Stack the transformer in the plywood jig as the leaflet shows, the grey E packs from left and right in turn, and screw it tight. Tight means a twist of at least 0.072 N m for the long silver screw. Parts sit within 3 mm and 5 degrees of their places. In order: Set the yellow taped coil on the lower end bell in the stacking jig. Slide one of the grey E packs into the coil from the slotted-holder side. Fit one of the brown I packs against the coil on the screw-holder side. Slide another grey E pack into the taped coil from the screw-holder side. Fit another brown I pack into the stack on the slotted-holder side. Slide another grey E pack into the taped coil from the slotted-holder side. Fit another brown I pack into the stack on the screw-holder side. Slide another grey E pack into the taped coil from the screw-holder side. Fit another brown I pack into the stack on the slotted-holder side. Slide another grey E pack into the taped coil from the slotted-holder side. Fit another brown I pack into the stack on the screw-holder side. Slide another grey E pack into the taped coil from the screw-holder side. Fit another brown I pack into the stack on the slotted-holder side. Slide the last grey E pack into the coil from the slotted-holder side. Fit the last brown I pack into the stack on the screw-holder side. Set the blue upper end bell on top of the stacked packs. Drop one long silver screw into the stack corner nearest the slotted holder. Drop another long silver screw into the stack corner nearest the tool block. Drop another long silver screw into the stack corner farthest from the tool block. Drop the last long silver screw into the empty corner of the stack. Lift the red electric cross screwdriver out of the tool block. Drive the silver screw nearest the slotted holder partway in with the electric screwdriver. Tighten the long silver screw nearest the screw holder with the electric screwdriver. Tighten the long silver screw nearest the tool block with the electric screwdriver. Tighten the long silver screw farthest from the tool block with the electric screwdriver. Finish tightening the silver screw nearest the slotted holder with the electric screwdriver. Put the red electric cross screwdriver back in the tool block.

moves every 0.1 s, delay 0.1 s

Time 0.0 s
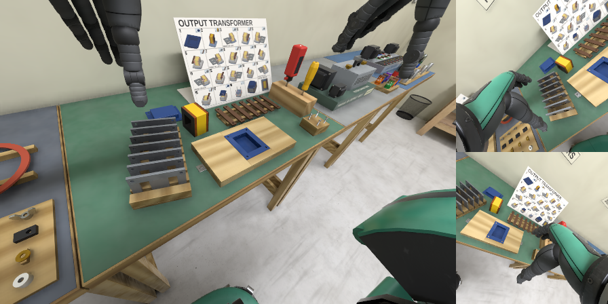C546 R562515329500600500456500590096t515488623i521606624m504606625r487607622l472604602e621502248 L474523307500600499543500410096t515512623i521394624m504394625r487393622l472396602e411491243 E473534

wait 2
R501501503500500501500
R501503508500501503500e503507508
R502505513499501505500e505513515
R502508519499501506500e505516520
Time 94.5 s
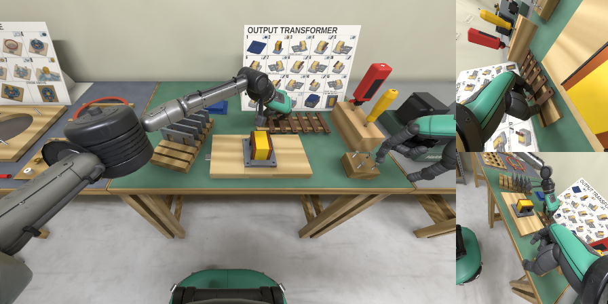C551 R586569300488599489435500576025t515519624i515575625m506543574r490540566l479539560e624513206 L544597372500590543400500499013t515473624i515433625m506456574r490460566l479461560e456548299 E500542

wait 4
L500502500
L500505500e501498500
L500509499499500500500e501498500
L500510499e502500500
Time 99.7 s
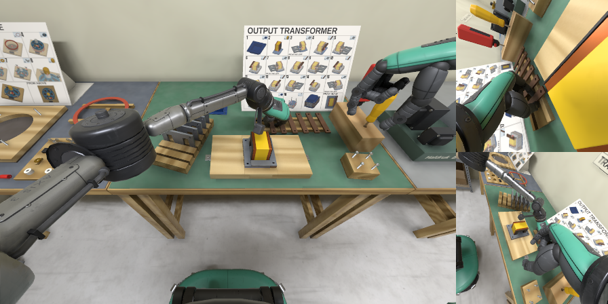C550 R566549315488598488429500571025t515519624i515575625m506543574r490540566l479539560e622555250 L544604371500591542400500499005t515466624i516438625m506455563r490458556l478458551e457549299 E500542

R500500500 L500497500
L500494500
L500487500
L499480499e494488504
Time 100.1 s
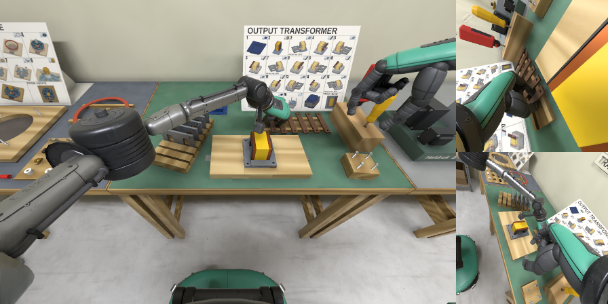C550 R566549315488599488429500571025t515519624i515575625m506543574r490540566l479539560e622555250 L544601371500591542400500499005t515466624i516439625m506455563r490458556l478458551e457548299 E500542

L498474494499500501500e490483505
L498470487499501503500
L497470475498501506500
L495471465498501508500
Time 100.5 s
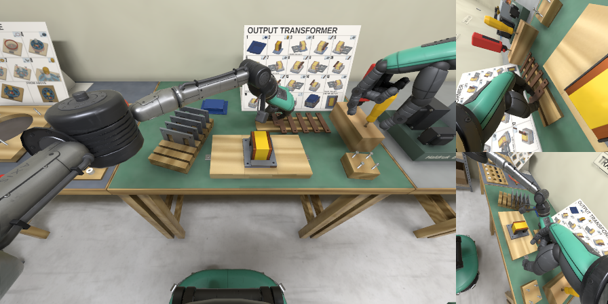C551 R566549315488599488429500571025t515519624i515575625m506543574r490540566l479539560e622555250 L543590365496591541400496500005t515466624i516438625m506455563r490458556l478458551e451541301 E500542

L492473457498501509500
L489475454497501510500e482476502
L484477454497500509500e481476501
L480477456498500508500e477479499
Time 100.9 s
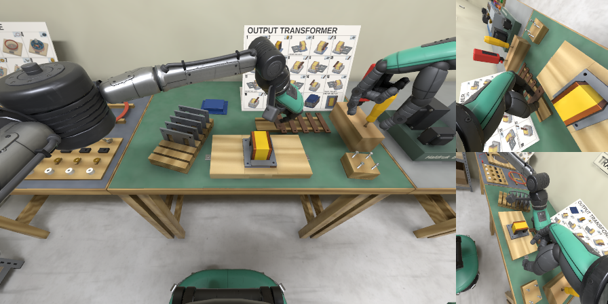C550 R566549315488599488429500571025t515519624i515575625m506543574r490540566l479539560e622555250 L537579347485591538402483502005t515466624i516438625m506455563r490458556l478458551e442531302 E500542

L472480461500499505500e471484497
L466484466e461489493
L460493473502498496500
L459504479503498492500
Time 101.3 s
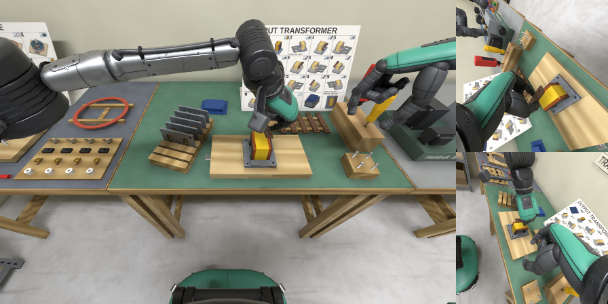C550 R566549315488599488429500571025t515519624i515575625m506543574r490540566l479539560e622555250 L523573332482590540402481500005t515466624i516438625m506455563r490458556l478458551e426527299 E500542

L466519483503499490500
L478529484502500489500
L492533482500501490500
L502531481499503493500
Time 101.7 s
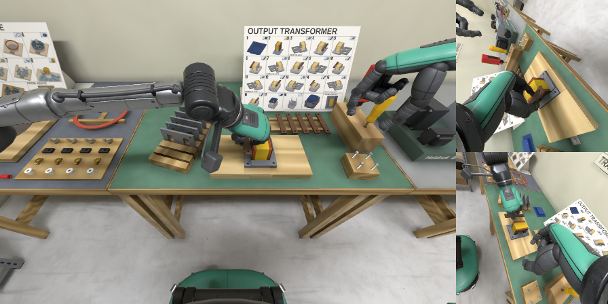C550 R566549315488599488429500571025t515519624i515575625m506543574r490540566l479539560e623555250 L514584325496590543400497499005t515466624i516438625m506455563r490458556l478458551e409537291 E500542

L506522485e496513497
L505513490500501498500e500506500
L503506495500501499500
hold
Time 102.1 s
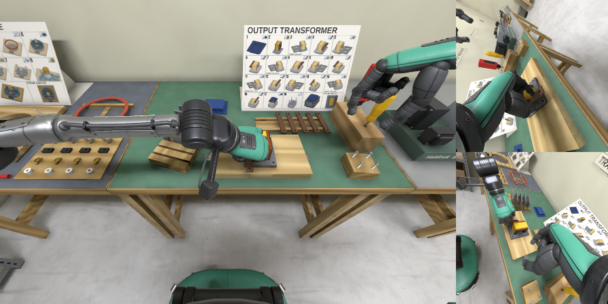C551 R566548315488599488429500571025t515519624i515575625m506543574r490540566l479539560e622555250 L516590320501591542400500502005t515466624i516438625m506455563r490458556l478458551e408540290 E500542

hold
hold
hold
hold
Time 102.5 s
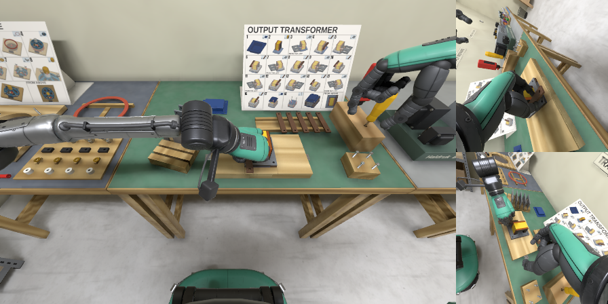C551 R566548315488599488429500571025t515519624i515575625m506543574r490540566l479539560e622555250 L516590320501591542400500502005t515466624i516438625m506455563r490458556l478458551e408540290 E500542

hold
L500501500500500499500
L499502500500499498500
L499505500500499497500
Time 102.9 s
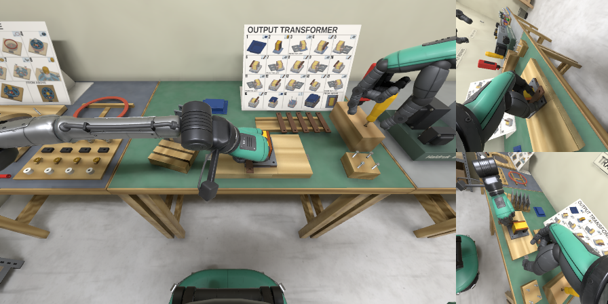C551 R566548315488599488429500571025t515519624i515575625m506543574r490540566l479539560e622555250 L516591320502591542400502501005t515466624i516438625m506455563r490458556l478458551e407541290 E500542

L499507499500499496500
L499511499500499496500
L500512500
L500511500500500499500
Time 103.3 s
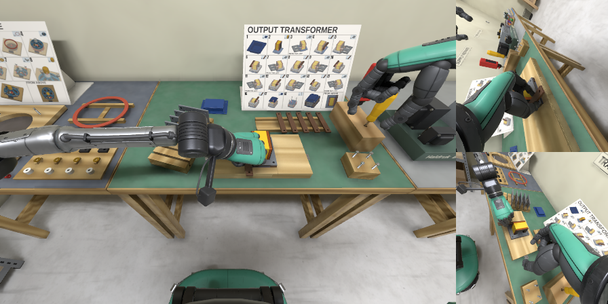C551 R566548315488599488429500571025t515519624i515575625m506543574r490540566l479539560e622555250 L516595320506591542400506500005t515466624i516438625m506455563r490458556l478458551e406544288 E500542

L500509500
L500507500
hold
hold
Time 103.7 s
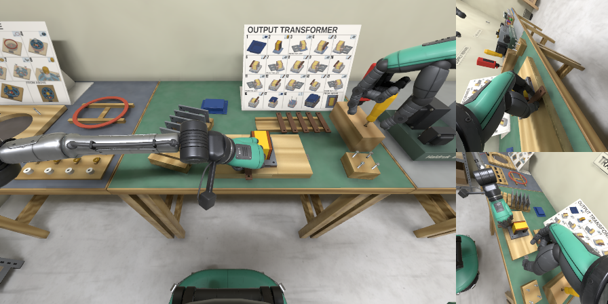C551 R566548315488599488429500571025t515519624i515575625m506543574r490540566l479539560e622555250 L516598320506591542400507500005t515466624i516438625m506455563r490458556l478458551e406546288 E500542

L500500500
hold
hold
Lt502486496i502515495
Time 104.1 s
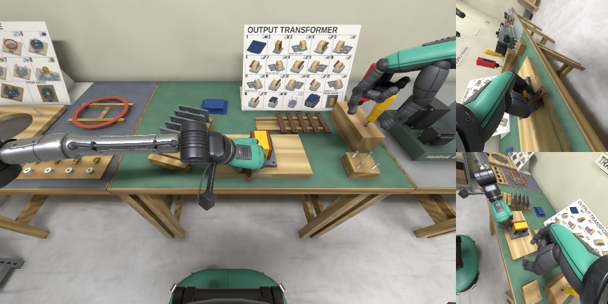C551 R566548315488599488429500571025t515519624i515575625m506543574r490540566l479539560e622555250 L516599320506591542400507500005t515466624i516438625m506455563r490458556l478458551e406546288 E500542

Lt501495499i501505499
Lt500501500i500499500
Lt500501500i500499500
Lt500501500i500498500
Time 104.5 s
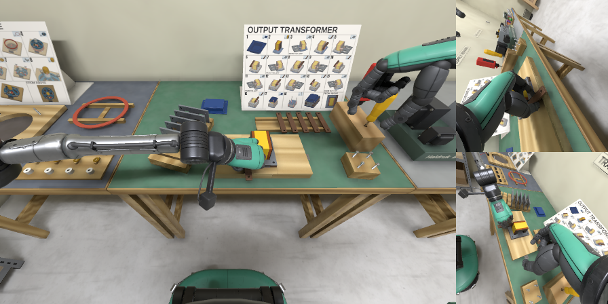C551 R566548315488599488429500571025t515519624i515575625m506543574r490540566l479539560e622555250 L516599320506591542400507500008t515469624i516437625m506455563r490458556l478458551e406546288 E500542

Lt500502500i500498500
Lt500504500i500496500
hold
Lt500502500
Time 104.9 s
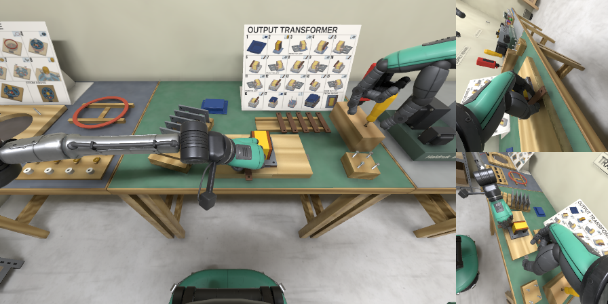C551 R566548315488599488429500571025t515519624i515575625m506543574r490540566l479539560e622555250 L516598320506591542400507500013t515472624i516433625m506455563r490458556l478458551e406546288 E500542

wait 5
L500499499
L500497498
L500494497t500501500i500501500m500501504r500501502l500501502
L500493492i499500500m500502507r500502506l500501503
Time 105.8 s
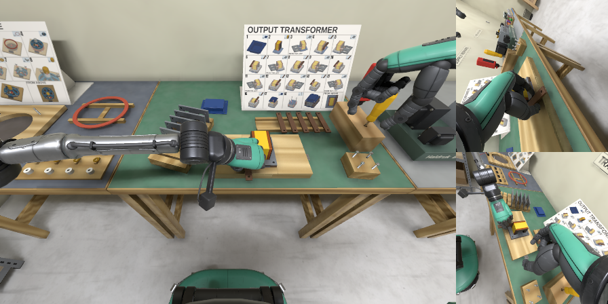C551 R566548315488599488429500571025t515519624i515575625m506543574r490540566l479539560e622555250 L516598320506591542400507500014t515472624i516432625m506455563r490458556l478458551e406546288 E500542

L499493485500501500500t500502500m500502508l501503504
L497496480500502501500m500502504l501501505
L495498477501504501500m500500502r500500502l500500503
L493501480501507503500m500500502r500500502l500500503
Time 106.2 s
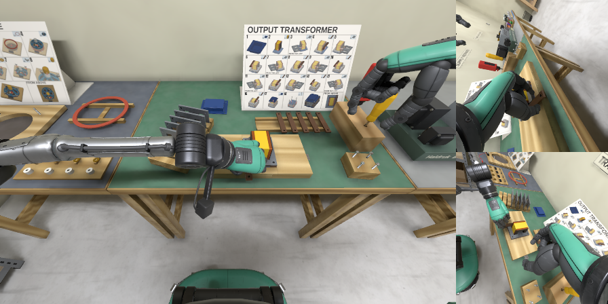C551 R566548315488599488429500571025t515519624i515575625m506543574r490540566l479539560e622555250 L515595313507590542400506502014t515474624i515432625m507458571r490460562l479461556e403546286 E500542

L491504485500508504500r500500502
L491506490500508503500m500500502r500500502
L492507494500506503500m500499502r500500502l500500501e495493497
L496505497500504502500
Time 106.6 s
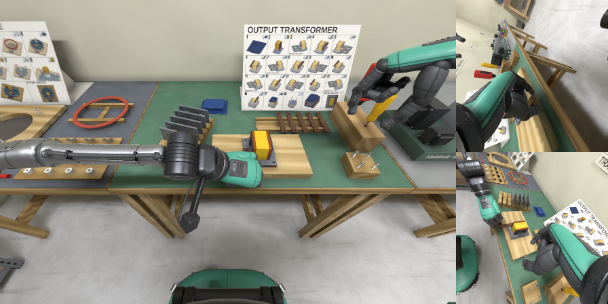C551 R566548315488599488429500571025t515519624i515575625m506543574r490540566l479539560e622555250 L511597307507590542401502513014t515474624i515432625m507458573r490460564l479461559e401543285 E500542

L498503500
L500502500
hold
hold
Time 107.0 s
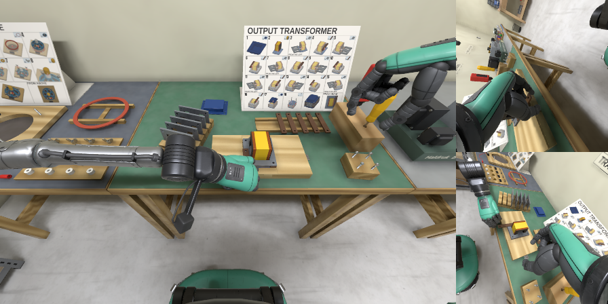C550 R566549315488599488429500571025t515519624i515575625m506543574r490540566l479539560e622555250 L511599307507590542401500516014t515474624i515432625m507457574r490460566l478461559e401543285 E500542

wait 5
L500499501
L500499502
L500500503
L500500504
